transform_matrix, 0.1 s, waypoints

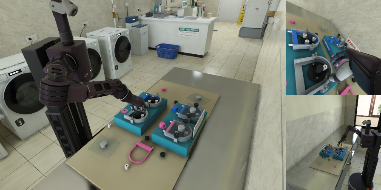R 450 -165 138, -1 14 -99, 97 22 2, 31, tips 12 18 104, 20 61 106, 5 61 105, -9 34 55, -18 33 49. Base. Camera 605 -855 691, -15 82 -55, 99 15 -5
matrix: -0.224 0.975 -0.011 0.450 0.965 0.223 0.138 -0.165 0.137 0.020 -0.990 0.138; gripper: 0.031; thumb: 0.012 0.018 0.104; index: 0.020 0.061 0.106; middle: 0.005 0.061 0.105; ring: -0.009 0.034 0.055; little: -0.018 0.033 0.049
base: 0.000 0.000 0.000

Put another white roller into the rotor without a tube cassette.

matrix: -0.542 0.840 -0.033 0.446 0.837 0.543 0.070 -0.270 0.077 0.010 -0.997 0.128; gripper: 0.030; thumb: 0.013 0.018 0.104
